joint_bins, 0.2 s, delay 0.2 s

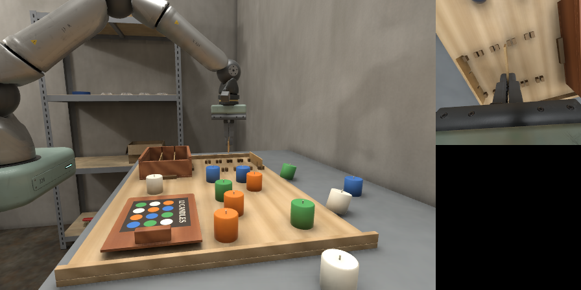R joints -13 43 -1 81 1 55 -65, 633 123 898, 0 0 -100, -97 24 0, 2. Torso joints 495. Base. Camera 472 -622 1013, 16 97 -16, 99 -17 -1

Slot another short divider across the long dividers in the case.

122 118 122 143 133 124 154 0 128 128 128 128
